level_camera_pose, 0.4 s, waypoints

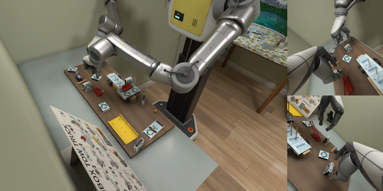R -241 592 868, -2 100 -2, -62 -2 -79, 29, tips 13 20 134, 16 83 135, 7 47 80, -11 43 71. L -213 553 697, -3 100 4, 68 5 -73, 13, tips 15 -30 134, 17 -72 136, 7 -47 80, -11 -44 71. Base. Camera 1535, 5 70 71, 100 -7 0
R440648467498600498438498421029t500500500i500500500m500500500r500500500 L447638424497600504568505427013t500500500i500500500m500500500r500500500 B500500500

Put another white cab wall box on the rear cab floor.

Ri500499500 L434648425497600504569505427013t500501500i499501500
